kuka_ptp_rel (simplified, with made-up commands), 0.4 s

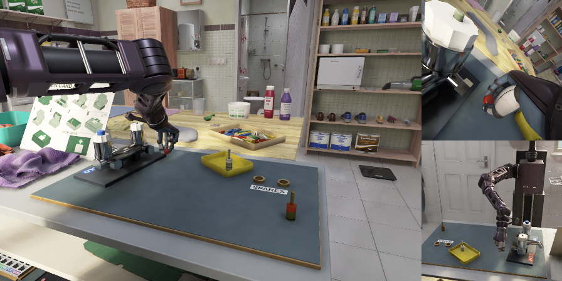R joints 91 27 -118 71 62 -43 69, 655 -141 857, 1 1 -100, 100 -7 1, 13, tips 12 25 104, 20 50 105, 4 51 105, -8 36 47, -18 35 43. Torso joints 639. Base. Camera -88 -573 1155, 90 32 -30, 34 -94 -1

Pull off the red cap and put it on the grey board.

PTP_REL {A1 -3.50, A2 -1.01, A3 0.30, A4 -2.80, A5 -2.41, A6 1.58, A7 1.27}
GRIP(15.8)
SET_thumb({thumb_x -2.7, thumb_y -22.9, thumb_z 7.6})
SET_index({index_x 2.5, index_y 12.8, index_z 4.0})
SET_middle({middle_x -0.1, middle_y 11.9, middle_z 4.6})
